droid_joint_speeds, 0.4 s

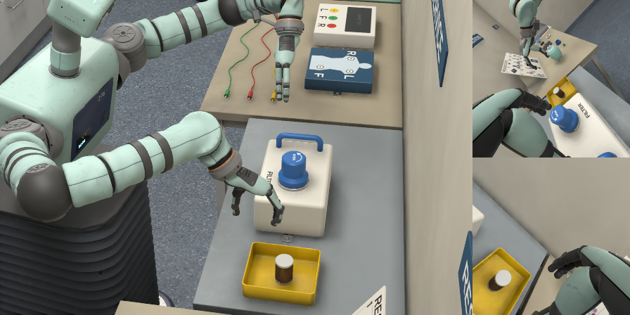R joints 114 74 -84 107 -125 80 -143, 588 -194 210, 0 0 -100, 100 5 0, 64, tips 12 1 105, 18 78 106, 3 78 105. L joints 95 68 -45 91 145 -100 6, 537 168 279, 0 0 -100, -26 97 0, 81, tips 12 11 103, 18 -88 105, 3 -90 105. Torso joints 158. Base. Camera 896 -1145 1091, -27 75 -60, 95 33 -2

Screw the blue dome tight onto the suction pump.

[0.00, 0.00, 0.00, 0.00, 0.00, 0.00, 0.00, 0.20, 0.000, 0.000, 0.000, 0.000, 0.000, 0.000, 0.000, 0.000, 0.000, 0.01, -0.01, 0.00, -0.01, -0.01, 0.00, 0.00, 0.00, 0.000, 0.000, 0.000, 0.000, 0.000, 0.000, 0.000, 0.000, 0.000, 0.000, 0.000, 0.000, 0.000]
